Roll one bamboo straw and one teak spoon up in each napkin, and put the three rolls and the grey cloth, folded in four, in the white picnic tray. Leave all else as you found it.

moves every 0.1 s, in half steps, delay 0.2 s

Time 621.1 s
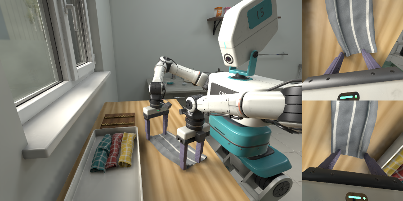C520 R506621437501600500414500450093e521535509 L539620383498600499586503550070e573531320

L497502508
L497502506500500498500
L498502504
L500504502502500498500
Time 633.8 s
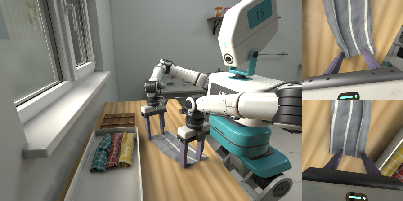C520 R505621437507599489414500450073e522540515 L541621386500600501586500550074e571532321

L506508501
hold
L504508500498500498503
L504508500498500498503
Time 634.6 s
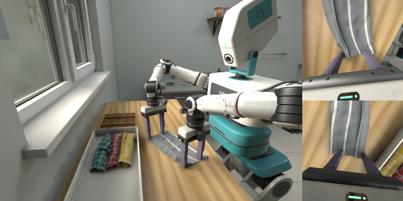C520 R505621437507599489414500450073e522540515 L541621387500600500586500551076e571532321

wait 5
L502508500
L504508500500500500504
hold
L504508500500500498507
L506508501
L506508501500500500511
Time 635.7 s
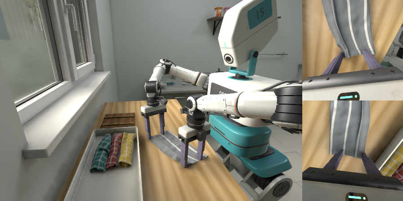C520 R505621437507599489414500450073e522540515 L541621387500600500586500551076e571532321

L506508501
L506508501500500498505
L506508503e497494506
L506508503498500500504e497494506
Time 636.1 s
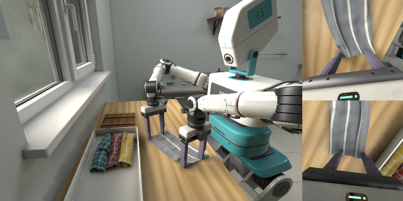C520 R505621437507599489414500450073e522540515 L542621387500600500586500551087e571532321

L508508503e498498504
hold
L504508500
L506508501
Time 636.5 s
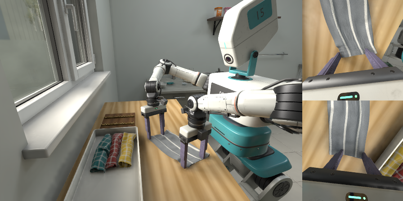C520 R505621437507599489414500450073e522540515 L543622388500600500586499551095e571531322

hold
L502508500500502500503
L502508500500502500503
hold
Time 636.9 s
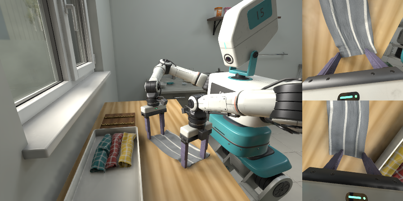C520 R505621437507599489414500450073e522540515 L543622388501600500586499551095e571531322

hold
L502508498
L502508498498500500497
hold
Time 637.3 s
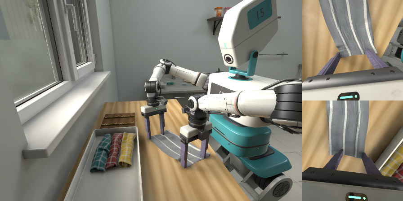C520 R505621437507599489414500450073e522540515 L544622388501600501586499550098e571531322

hold
L500504498498500504500
R500506500502500500500 L500502498495500508500
R500506500506500503500 L500502498495500510500
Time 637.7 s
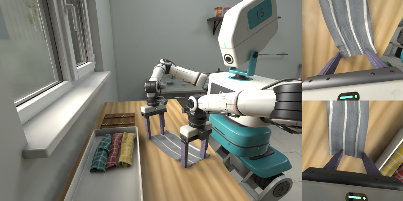C520 R505621437507599489414500450073e522540515 L544622388500600500586499551095e571531322

R502506500508500503500 L500502498495500508497
R500506500508500503500 L500504498495500506500
R500506502506500503500 L502504500496500504489
R500506502506500503500 L506506501
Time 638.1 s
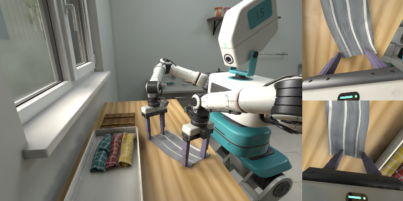C520 R505621437505600493414500450073e521539513 L544621388496600498586505551094e571529323

R500506500508500505500 L506504503498500504491
R500506500508500505500 L508506503
R500506500506500503500 L506506503498500502496
L508506503
